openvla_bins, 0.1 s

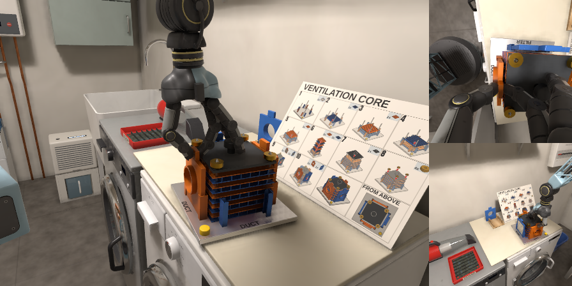R -43 13 612, 4 92 39, 93 -18 33, 3, tips 0 -14 175, 30 100 175, 0 12 177, -30 95 176. Base. Camera 402, 3 -93 -36

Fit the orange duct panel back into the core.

128 128 128 128 128 128 0 128 122 131 128 128 128 128 137 134 128 128 128 128 128 128
